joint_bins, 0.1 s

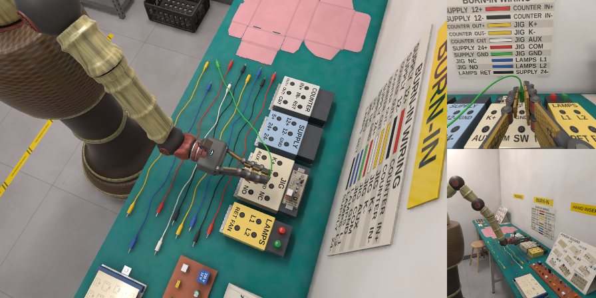R joints 30 50 79 27 163 64 6, 757 -335 125, 97 -25 -7, -25 -97 2, 10. Torso joints 409. Base. Camera 711 -587 895, -8 38 -92, 99 11 -5

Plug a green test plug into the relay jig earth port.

128 135 123 125 128 127 128 0 128 128 128 128
